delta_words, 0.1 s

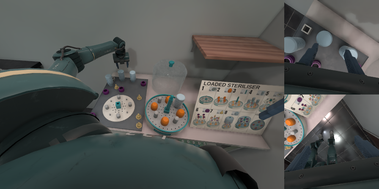R 394 239 97, 0 100 0, 80 0 -59, 110. L -157 426 679, -8 94 32, 98 0 22, 65. Base. Head 36 49. Camera 596, 0 75 66, 100 0 0

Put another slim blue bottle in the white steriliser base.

R right 0 L left 24 down 16 away 19 tipaway 1
